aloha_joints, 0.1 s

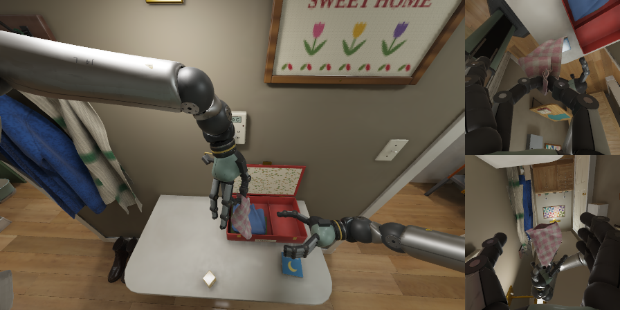R joints 79 77 -123 113 -1 48 -43, 387 -164 287, 1 98 -19, -100 1 1, 104, tips 0 -63 145, 23 59 147, 0 59 146, -23 59 146. L joints 128 24 -110 115 -51 41 -27, 398 -5 454, -21 -27 -94, 79 -62 0, 1, tips 0 13 144, 23 -78 145, 0 -6 144, -23 -89 140. Torso joints 886. Base. Camera 140 2 823, 77 4 -64, 5 -100 0
[2.240, 0.426, -1.921, 2.015, -0.898, 0.710, -0.465, 0.01, 0.000, 0.013, 0.144, 0.023, -0.078, 0.145, 0.000, -0.006, 0.144, -0.023, -0.089, 0.140, 1.383, 1.336, -2.153, 1.978, -0.010, 0.829, -0.745, 0.82, 0.000, -0.063, 0.145, 0.023, 0.059, 0.147, 0.000, 0.059, 0.146, -0.023, 0.059, 0.146, 0.886, 0.000, 0.000, 0.000]

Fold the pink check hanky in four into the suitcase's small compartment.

[2.263, 0.392, -1.950, 1.973, -0.901, 0.769, -0.613, 0.00, 0.000, 0.002, 0.140, 0.023, -0.078, 0.145, 0.000, 0.007, 0.138, -0.023, -0.089, 0.140, 1.257, 1.264, -2.134, 1.907, 0.190, 0.900, -0.696, 0.78, 0.000, -0.060, 0.145, 0.023, 0.054, 0.147, 0.000, 0.055, 0.146, -0.023, 0.055, 0.146, 0.887, 0.000, 0.000, 0.000]
